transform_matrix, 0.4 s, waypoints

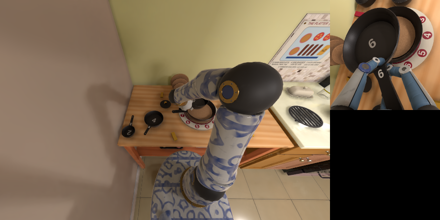R 500 -12 143, 45 -43 -78, -80 20 -57, 4, tips 0 -8 148, -13 -1 126, 0 8 139. Base. Head 0 52. Camera 17 151 708, 62 0 -78, 0 -100 0
matrix: -0.402 -0.798 0.450 0.500 -0.879 0.197 -0.435 -0.012 0.258 -0.570 -0.780 0.143; gripper: 0.004; thumb: 0.000 -0.008 0.148; index: -0.013 -0.001 0.126; middle: 0.000 0.008 0.139
base: 0.000 0.000 0.000
head: -0.001 0.902

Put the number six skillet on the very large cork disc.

matrix: -0.477 -0.766 0.431 0.480 -0.838 0.249 -0.486 -0.055 0.265 -0.593 -0.760 0.149; gripper: 0.010; thumb: 0.000 -0.002 0.145; index: -0.018 -0.010 0.114; middle: 0.012 -0.009 0.124
